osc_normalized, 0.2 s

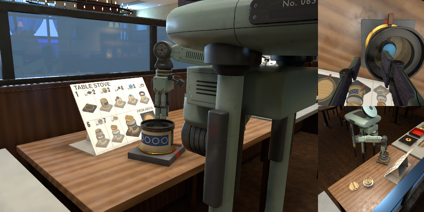R 577 -187 156, 0 1 -100, -35 94 1, 40. Base. Camera -129 528 396, 70 -68 -21, -70 -72 0

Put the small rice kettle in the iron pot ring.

[-0.001, 0.002, 0.063, 0.000, 0.000, 0.000, 0.33, 0.000, 0.000, 0.000]
